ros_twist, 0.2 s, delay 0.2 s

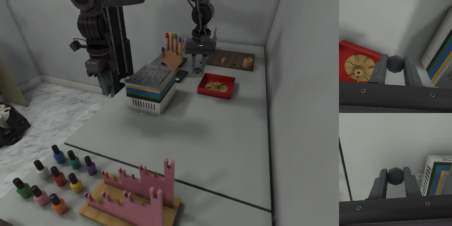R 493 -259 147, 0 0 -100, -67 74 0, 26. L 566 94 153, 1 0 -100, -62 -78 0, 26. Base. Camera 1098 -413 495, -65 45 -61, 57 82 0

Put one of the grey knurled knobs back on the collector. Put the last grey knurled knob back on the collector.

right_twist: {linear: {x: 0.003, y: 0.174, z: 0.029}, angular: {x: 0.00, y: 0.00, z: 1.76}}
right_gripper: {position: 0.000}
left_twist: {linear: {x: -0.217, y: -0.113, z: 0.015}, angular: {x: 0.00, y: 0.04, z: 0.38}}
left_gripper: {position: 0.000}
cmd_vel: {linear: {x: 0.000, y: 0.000}, angular: {z: 0.00}}
